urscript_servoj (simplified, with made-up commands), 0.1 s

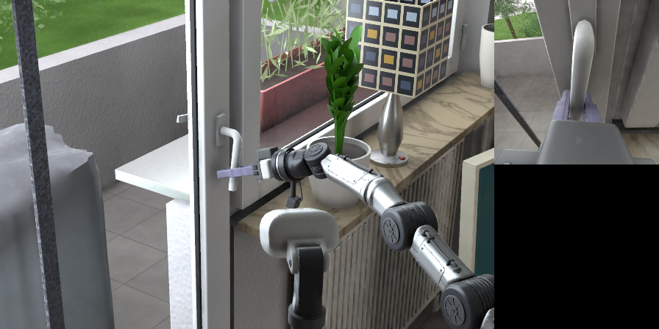R joints 14 64 1 29 61 35 -57, 833 -77 1080, 89 31 -34, 26 -95 -18, 18. Camera -442 948 1825, 70 -59 -41, -65 -76 1
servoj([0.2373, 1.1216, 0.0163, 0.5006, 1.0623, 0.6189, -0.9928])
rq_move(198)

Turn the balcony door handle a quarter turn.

servoj([0.2345, 1.1170, 0.0154, 0.5143, 1.1331, 0.6573, -0.8960])
rq_move(253)
